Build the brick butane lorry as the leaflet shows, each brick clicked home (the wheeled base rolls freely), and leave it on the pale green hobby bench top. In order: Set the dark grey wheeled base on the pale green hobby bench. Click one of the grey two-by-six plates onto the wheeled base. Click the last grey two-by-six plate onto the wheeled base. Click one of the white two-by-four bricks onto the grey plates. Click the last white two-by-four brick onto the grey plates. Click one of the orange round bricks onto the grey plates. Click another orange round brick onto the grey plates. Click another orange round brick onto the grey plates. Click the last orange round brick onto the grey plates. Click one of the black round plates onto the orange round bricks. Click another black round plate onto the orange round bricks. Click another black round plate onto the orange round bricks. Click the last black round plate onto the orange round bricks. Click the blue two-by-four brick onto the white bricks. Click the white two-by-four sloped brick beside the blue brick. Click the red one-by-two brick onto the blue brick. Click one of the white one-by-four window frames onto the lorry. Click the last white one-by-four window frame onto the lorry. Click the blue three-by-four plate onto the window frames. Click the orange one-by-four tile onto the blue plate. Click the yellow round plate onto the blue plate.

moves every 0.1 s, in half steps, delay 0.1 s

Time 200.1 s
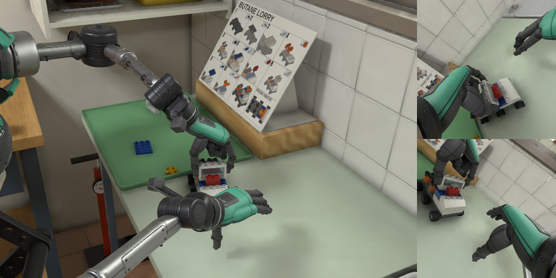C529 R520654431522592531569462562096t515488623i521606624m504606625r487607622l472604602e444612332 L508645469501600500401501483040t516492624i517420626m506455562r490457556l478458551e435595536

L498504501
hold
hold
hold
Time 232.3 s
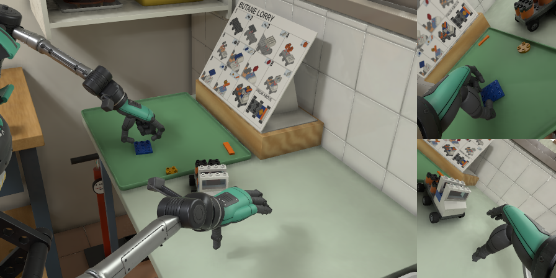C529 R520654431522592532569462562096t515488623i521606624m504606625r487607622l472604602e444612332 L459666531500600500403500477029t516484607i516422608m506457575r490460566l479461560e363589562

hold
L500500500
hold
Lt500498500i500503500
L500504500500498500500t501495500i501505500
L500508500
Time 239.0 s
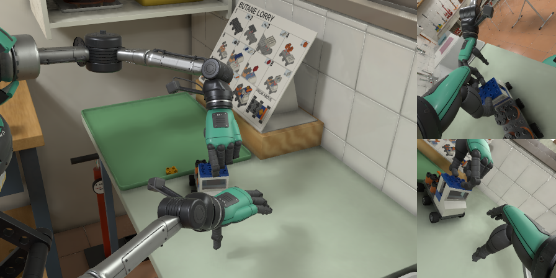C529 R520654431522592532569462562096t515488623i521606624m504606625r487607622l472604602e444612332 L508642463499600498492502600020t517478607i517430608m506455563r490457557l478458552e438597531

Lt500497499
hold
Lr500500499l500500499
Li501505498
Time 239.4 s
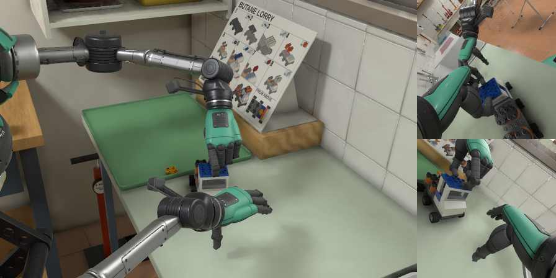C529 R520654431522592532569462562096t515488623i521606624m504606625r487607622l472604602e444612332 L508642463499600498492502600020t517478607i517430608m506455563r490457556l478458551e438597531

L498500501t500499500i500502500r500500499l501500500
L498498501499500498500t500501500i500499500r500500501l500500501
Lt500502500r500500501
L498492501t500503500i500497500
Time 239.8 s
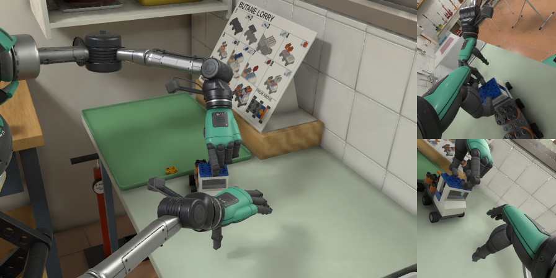C529 R520654431522592532569462562096t515488623i521606624m504606625r487607622l472604602e444612332 L508642463500600497492503600021t517478607i517430608m506455563r490457556l478458551e438597531

L498472501t500503500i500497500e499482503
L501454506500494500500t499506501i499493500m500501504r500501502l500500501e497472507
L504450530500476500500t498510508i498489507m500502507r500500504l501503503
L506460557500456500500t498512514i498485515m500502508r500502506l501501503
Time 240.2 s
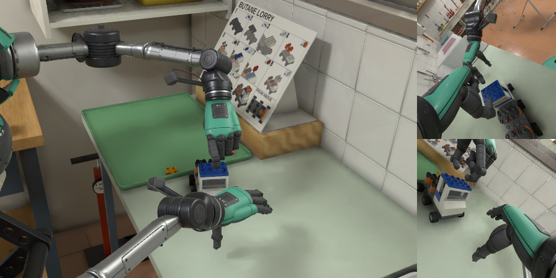C529 R521654431522592532569462562096t515488623i521606624m504606625r487607622l472604602e444612332 L508634466500600497485502599031t516485609i516422610m506456567r490458559l478459553e436593534

L506484576502444499500t498515515i499485515m500500506r500500504l501503504
L506512585502438499500t502510509m500500504r500500502l501502503
L506528585500434500500t501505504r500500502l501501503
L508532584500434500500t502501501m500500502e447492548
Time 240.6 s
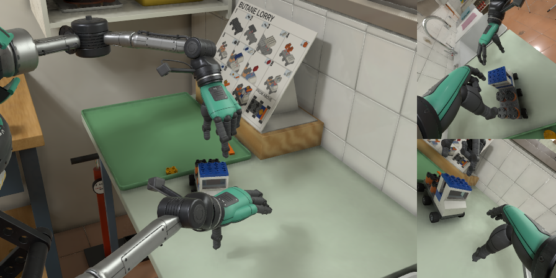C529 R520654431522592532569462562096t515488623i521606624m504606625r487607622l472604602e444612332 L509635482501600499444502583052t516499624i515407625m506457573r490458563l479462557e425592546

L508532584500434500500e451490539
L508532584500434500500t499501500r500501501l500500501e454494532
L506532585500434500500r500501501l500500501e462496525
L506536585501434502500t499500500r500501501l500500501
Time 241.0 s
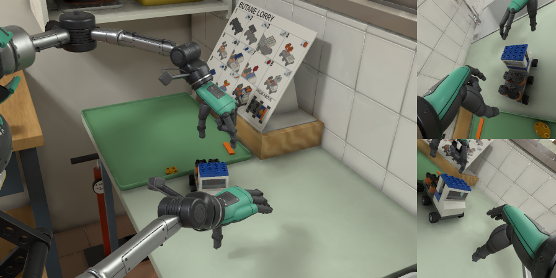C529 R520654431522592531569462562096t515488623i521606624m504606625r487607622l472604602e444611332 L511642500501600499412502548053t515500624i515407625m506457574r490459565l479461559e416590553

L508534584501434502500r500500501
L508532584501434502500r500500501
L505536583501434502500
L506540580500438500500
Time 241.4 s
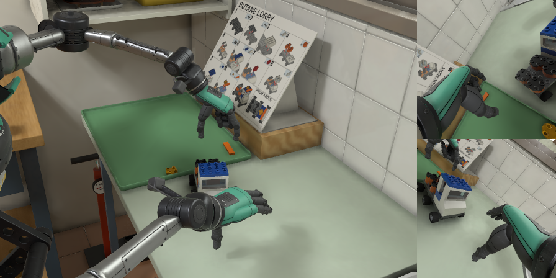C529 R520654431522592532569462562096t515488623i521606624m504606625r487607622l472604602e444612332 L512649518500600500400500502053t515499624i515407625m506457574r490460566l479461559e412591555

L507546566502448499500
L505550548502462499500e507510496
L503548524501480502500
L500536507500492500500
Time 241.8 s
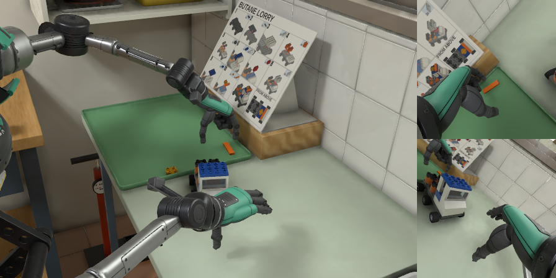C529 R520654431522592531569462562096t515488623i521606624m504606625r487607622l472604602e444612332 L513658528500600500403500475053t515499624i515407625m506457574r490460566l479461559e412594555

L500520500
hold
L500500500
hold
L499502498
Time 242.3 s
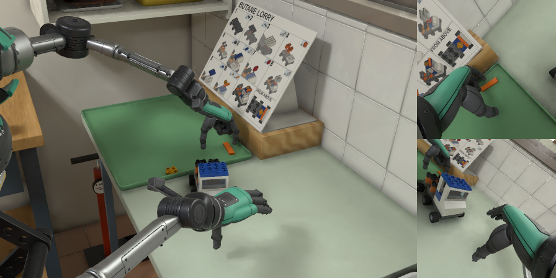C529 R520654431522592532569462562096t515488623i521606624m504606625r487607622l472604602e444612332 L514662529500600500404500473053t515499624i515407625m506457574r490460566l479461559e413595554

L501508497
L500518496500498500500
L499518498
L497510499
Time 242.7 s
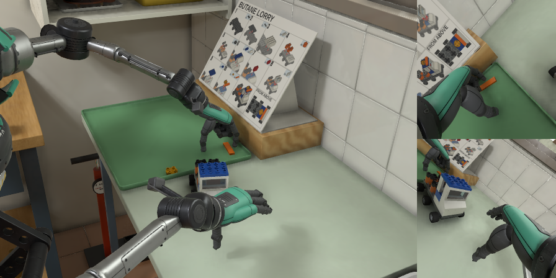C529 R520654431522592531569462562096t515488623i521606624m504606625r487607622l472604602e444612332 L514665528500600500404500473053t515499624i515407625m506457574r490460566l479461559e413596554

L490504499
L478502499
L473502498
L471502499
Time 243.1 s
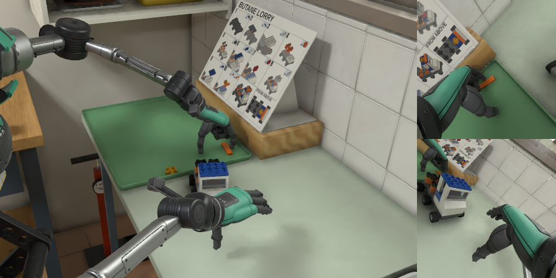C529 R520654431522592532569462562096t515488623i521606624m504606625r487607622l472604602e444612332 L511665528500600500404500472052t515499624i515407625m506457574r490460566l479461559e412596555

L473502498t500501500
L475500496
L483488499
L493478500
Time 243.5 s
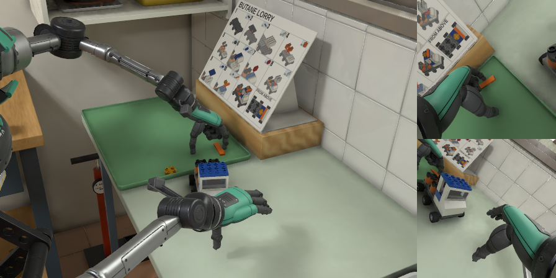C529 R520654431522592532569462562096t515488623i521606624m504606625r487607622l472604602e444612332 L506665527500600500404500472053t515500624i515407625m506457574r490460566l479461559e408596557

L500480500
hold
hold
hold
L504496502t500496499i500508492
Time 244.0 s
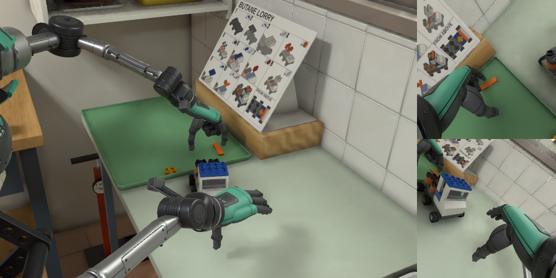C529 R520654431522592532569462562096t515488623i521606624m504606625r487607622l472604602e444612332 L505662527500600500404500472053t515500624i515407625m506457574r490460566l479461559e407595557

L509492504t500492495i501514484
L515490505t500488487i501513484
L515490505t501488484i502510490
L512490504t501491487i501510497
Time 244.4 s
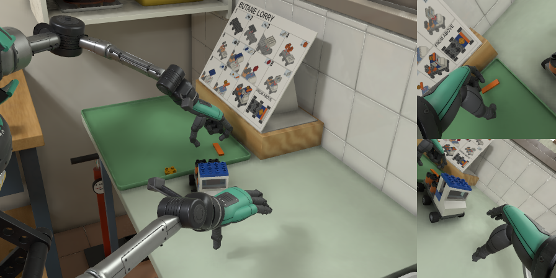C529 R520654431522592531569462562096t515488623i521606624m504606625r487607622l472604602e444612332 L508661528500600500404500472032t516487613i516424608m506457574r490460566l479461559e408595557

L512492504t501489493i500506499
L512500504t501490498i501505500e511494496
L512506504t500495499i500503500
L512512504500498500500
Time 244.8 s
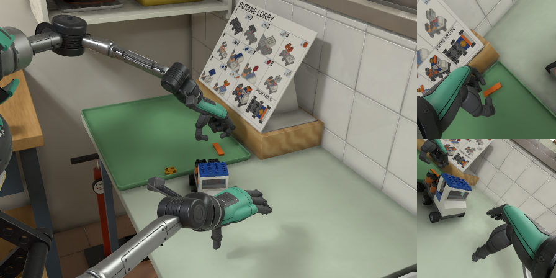C529 R520654431522592531569462562096t515488623i521606624m504606625r487607622l472604602e444612332 L510661529500600500404500472017t517476607i517431608m506457574r490460566l479461559e410594556

L511512503t500501500i500501500
L509514504t501498500
L508514502t500501500i500501500
L505512501t500498499i501504499m500500498r500500499l500499499
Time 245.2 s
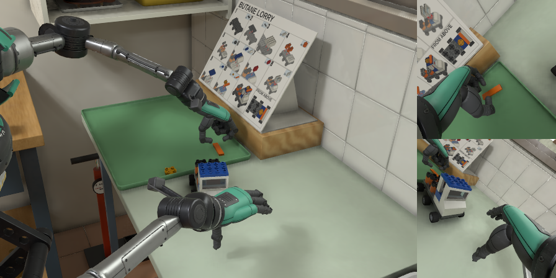C529 R520654431522592531569462562096t515488623i521606624m504606625r487607622l472604602e444612332 L513664530500600500404500472016t517475606i517432608m506457574r490460566l479461559e412595555

L501510502t500500499i500501500m499500500r499500500l500499500
L500510500t500497499i500502499m500500499r500500499
L500510500t500499501i499498501m500500501r500500501l500500501
L500510500t500499501i500498500
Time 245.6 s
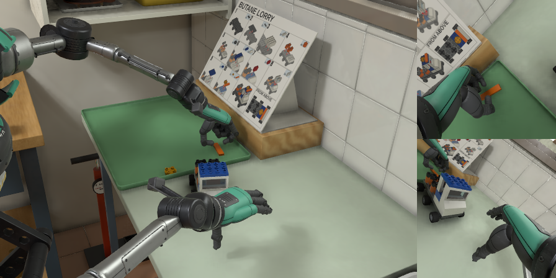C529 R520654431522592531569462562096t515488623i521606624m504606625r487607622l472604602e444612332 L513666530500600500404500472013t517474606i517434607m506457573r490460566l479460559e413596554

L498510501
hold
L500502500
hold
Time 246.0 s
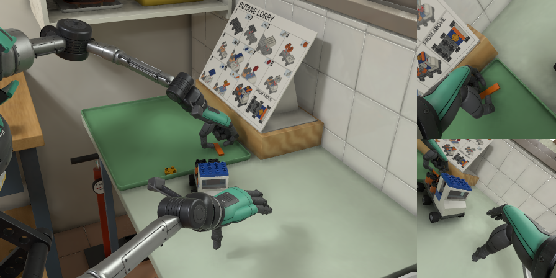C529 R520654431522592532569462562096t515488623i521606624m504606625r487607622l472604602e444612332 L513667530500600500404500472014t517474606i517432607m506457574r490460566l478461560e413597554

hold
L500506500t501497500i500502500
L500512500t500495500i500505500
L500510500
Lt500497500i500505500
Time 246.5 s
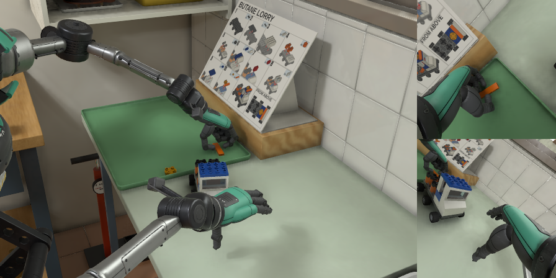C529 R520654431522592531569462562096t515488623i521606624m504606625r487607622l472604602e444612332 L513669530500600500404500472008t517470607i518436608m506457574r490460566l478461560e413597554

Li500505500
Lt500499500
Lt500498500i500505500
Lt500497500i500505500
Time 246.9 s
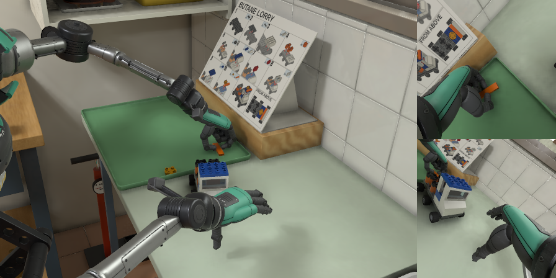C529 R520654431522592532569462562096t515488623i521606624m504606625r487607622l472604602e444612332 L513669530500600500404500472004t517468607i518441608m506457574r490460566l478461560e413597554

Li500503500
Lt501499498i501502498r500500499
Lt501496497i501504497m500500497r500500497l500500497
Ll501500497
L499496498t500495498i501505498m500500497r500500497
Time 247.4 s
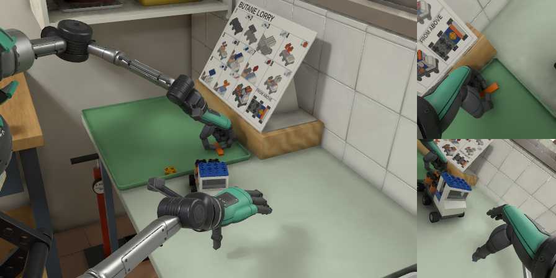C529 R520654431522592532569462562096t515488623i521606624m504606625r487607622l472604602e444612332 L513669530500600500404500472004t518468606i519441608m506457573r490460565l478461559e413597554

L500480496500504500500m500500497r500500497l501499498
L499462487500510500500m500500497r500500497l501500498
L499452463500526500500m500500497r500500497l500500498
L495450438500544500500m500500497r500500497l500500498
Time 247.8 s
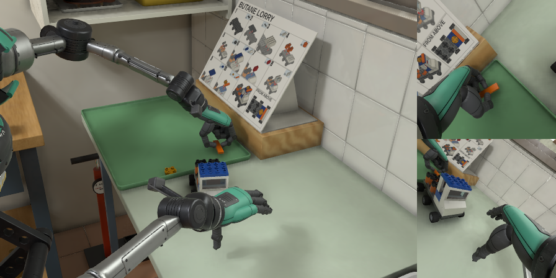C529 R520654431522592531569462562096t515488623i521606624m504606625r487607622l472604602e444612332 L513665529500600500403500475004t518467607i519441608m506456569r490460562l479460556e412596554

L496452423500554500500e506480499
L495456417500558500500m500500497r500499497l500499498
L494460415498560501500
L494460415498562501500
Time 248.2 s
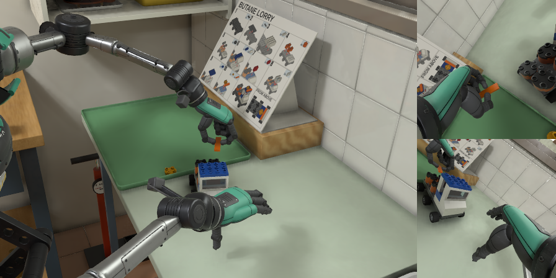C529 R520654431522592531569462562096t515488623i521606624m504606625r487607622l472604602e444612332 L512656514500600500401500510004t518467607i519441608m506456566r490460559l479460553e413593554

L494460415500560500500m500499498r499499499l500499498
L494460415500560500500
L494460415498560501500
L495462414498562501500m500499499r500499499e542494468
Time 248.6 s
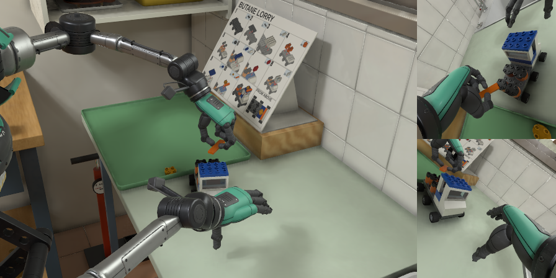C529 R520654431522592531569462562096t515488623i521606624m504606625r487607622l472604602e444612332 L511646494500600500417500556004t518467607i519441608m506456563r490458557l478458551e420592550

L495462414498562501500
L495460414500560500500
L493462414500560500500
L492464416500560500500
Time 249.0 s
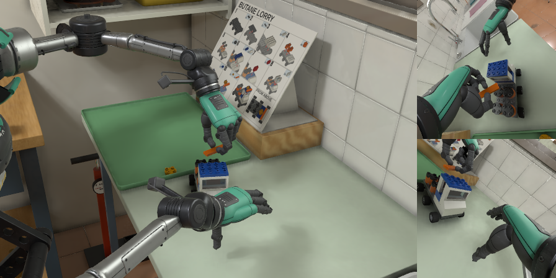C529 R520654431522592531569462562096t515488623i521606624m504606625r487607622l472604602e444612332 L510639478500600500445500583004t518467607i519441608m506455562r490458556l478458551e428591544

L493476422498556501500
L495490433498548501500
L497512455500530500500
L498526480500514500500e512506481
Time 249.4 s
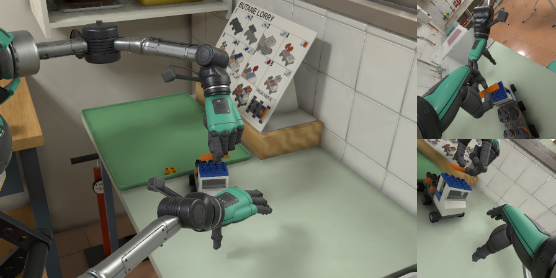C529 R520654431522592531569462562096t515488623i521606624m504606625r487607622l472604602e444612332 L508634461499600499485501599004t518467607i519441608m506455562r490458556l478458551e439593530

L498526497500504500500
L500514500
hold
hold
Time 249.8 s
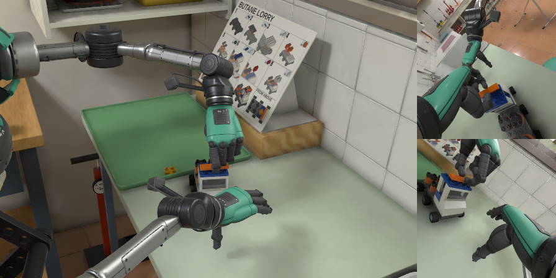C529 R520654431522592531569462562096t515488623i521606624m504606625r487607622l472604602e444612332 L508638460499600499488501599004t518467607i519441608m506455562r490458556l478458551e439593529

hold
L500500500499498505500
L499502498496496509500
L499506498
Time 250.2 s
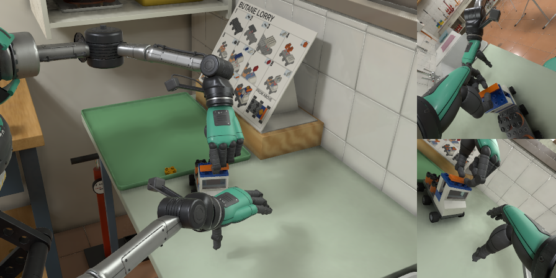C529 R520654431522592532569462562096t515488623i521606624m504606625r487607622l472604602e444612332 L508639459497600498487501599004t518467607i519441608m506455562r490458556l478458551e440594528

L500506500
L500506500
L500506500
hold
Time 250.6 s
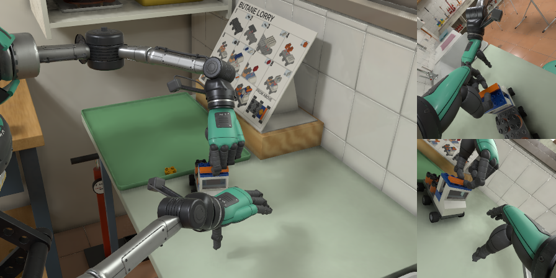C529 R520654431522592532569462562096t515488623i521606624m504606625r487607622l472604602e444612332 L508640459495600497486502599004t518467607i519441608m506455562r490458556l478458551e440595528

hold
hold
L500508500501500502500t501491496i501510495m500501502r500500501l500500501
L500514500504500502500t502485492i502515491
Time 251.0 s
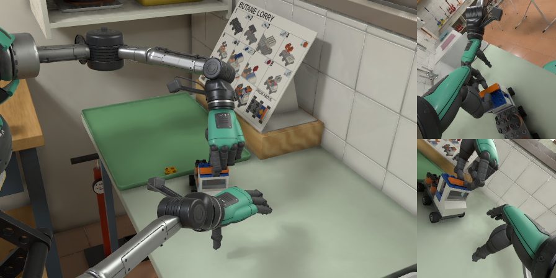C529 R520654431522592532569462562096t515488623i521606624m504606625r487607622l472604602e444612332 L508640459495600497486502599004t518467607i519441608m506455562r490458556l478458551e440595528

L498518501505500501500t503481489i504518488m500500501
L499520503505500501500r500499499
L498518501505502501500i502518489m500500499
L501516502507500500500m500500499
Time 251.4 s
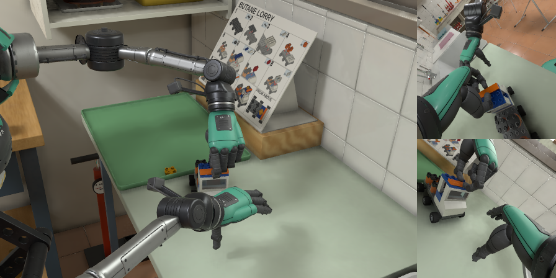C529 R520654431522592532569462562096t515488623i521606624m504606625r487607622l472604602e444612332 L508641459495600500487499599004t517467606i518441608m506455564r490457557l478458551e441594527

L501516502505500501500
L499514503
L499510503498500501500
L499504503496500500500
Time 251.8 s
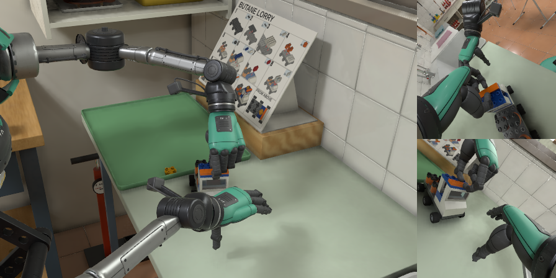C529 R520654431522592532569462562096t515488623i521606624m504606625r487607622l472604602e444612332 L508641459495600503487497599004t518467606i519441608m506455563r490457556l478458551e441594527

L499500503493500500500
L499498503493500500500
hold
hold
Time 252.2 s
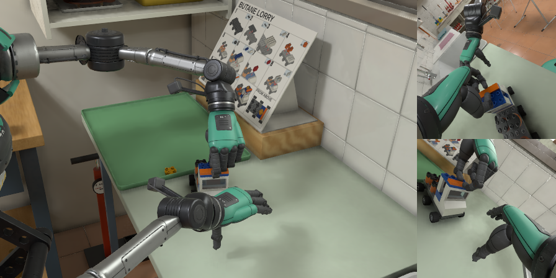C529 R520654431522592532569462562096t515488623i521606624m504606625r487607622l472604602e444612332 L508641459495600498487501599004t518467607i519441609m506455563r490457556l478458551e440595528

hold
L499498498t501490495i501510494
Lt500500499i500501500
Lt500501500i500499500
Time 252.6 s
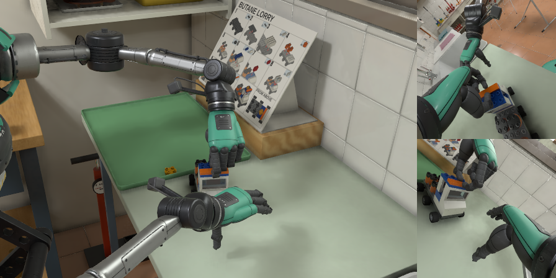C529 R520654431522592532569462562096t515488623i521606624m504606625r487607622l472604602e444612332 L508641459495600498487501599004t518467607i519441609m506455563r490457556l478458551e440595528

Lt500502500i500498500
L498496501t500503500i500497500
L498494501t500506500i499493499m500501503r500502502l500500501
L500476500t500509501i499490499m500500506r500502504l500500503
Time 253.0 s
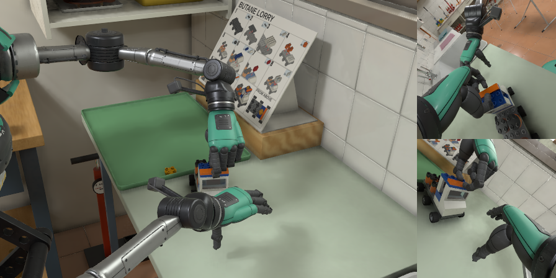C529 R520654431522592532569462562096t515488623i521606624m504606625r487607622l472604602e444612332 L508641459495600498487501599007t517469607i519440609m506455563r490457556l478458551e440595528

L498458504500496500500t500506501m500500506r500502507l501502505
L489450516502480499500t500502500i499496500m500500506l501501503e482470532
L479460531502462499500i499499500m500501505l501502504e462470558
L472486542499448498500m500501504r500500502e447478571
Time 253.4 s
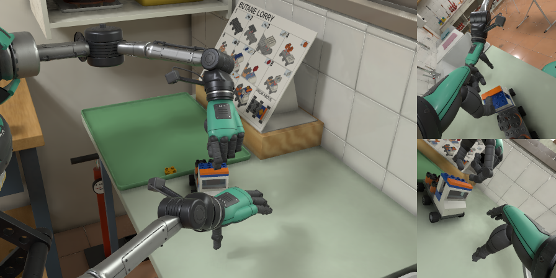C529 R521654431522592532569462562096t515488623i521606624m504606625r487607622l472604602e444612332 L507633461496600499477500597019t517477607i517430608m506456570r490459563l478460556e436590534

L469512549499442498500m500500503r500500502l500501503
L469528549501440497500r500500502
L468534547502438499500t499500500m500500501
L468534547500438500500
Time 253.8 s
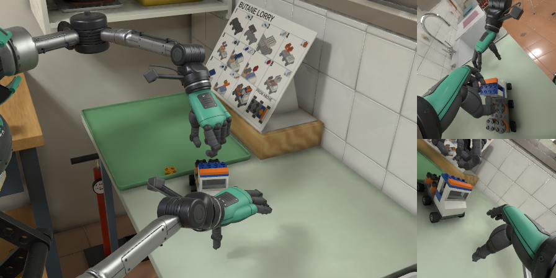C529 R520654431522592532569462562096t515488623i521606624m504606625r487607622l472604602e444612332 L501635470498600498444501583018t518476607i517430608m506456574r490459565l478461559e426588545

L468534547500438500500
L468536547500438500500
L469536549502438499500
L470538548503438501500e464504522
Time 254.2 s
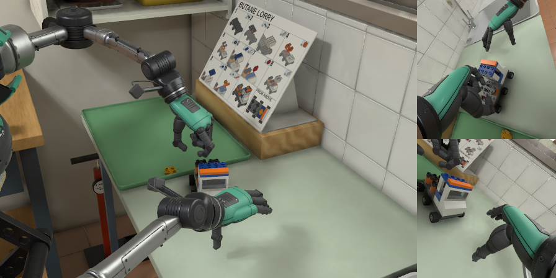C529 R520654431522592532569462562096t515488623i521606624m504606625r487607622l472604602e444612332 L494643481499600497411501545018t517476607i517430608m506456574r490459566l478461559e412589555

L469536546503438501500e475506513
L469536546503438501500e480510510
L468538547503438501500e485514506
L470540548502440499500e489514504
